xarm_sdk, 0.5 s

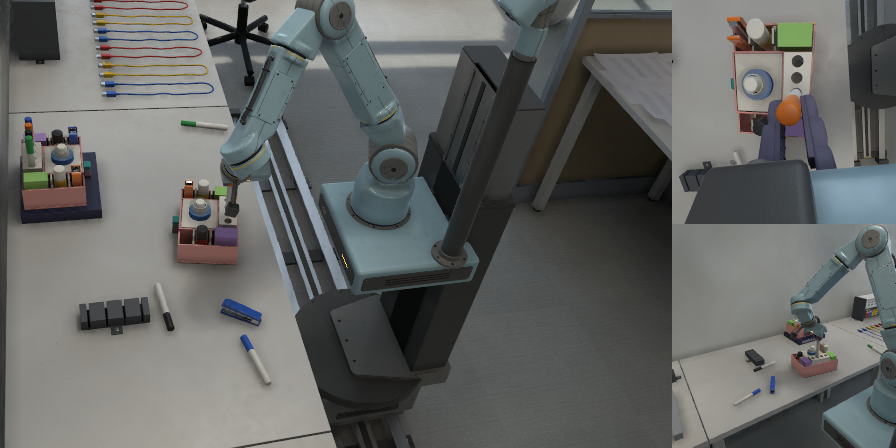R 454 9 193, 2 -53 -85, -100 -2 -1, 14. Base. Camera 774 1285 1313, -32 -67 -67, -95 28 16
arm.set_servo_cartesian([453.5, 9.3, 193.1, -179.4, -31.9, -89.2])
arm.set_gripper_position(170)
base.move(0.0, 0.0, 0.0)

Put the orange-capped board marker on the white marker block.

arm.set_servo_cartesian([453.5, 9.0, 154.6, -179.4, -31.9, -89.1])
arm.set_gripper_position(1)
base.move(0.0, 0.2, 0.0)
